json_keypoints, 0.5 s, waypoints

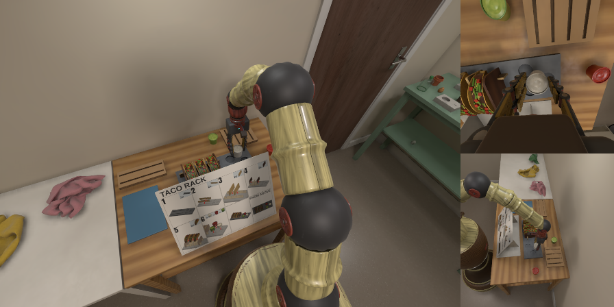R 639 -21 95, -9 0 -100, 7 -100 -1, 49. Base. Camera 51 172 888, 58 -15 -80, -26 -97 0
{"arm": {"points": [649.2, -20.5, 214.7, 636.2, 13.9, 95.4, 641.0, -55.0, 95.0]}, "base": [0.0, 0.0, 0.000]}

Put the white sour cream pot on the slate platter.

{"arm": {"points": [627.3, -55.5, 189.1, 613.7, -24.5, 69.6, 618.0, -88.3, 69.7]}, "base": [-0.1, 0.2, 0.000]}
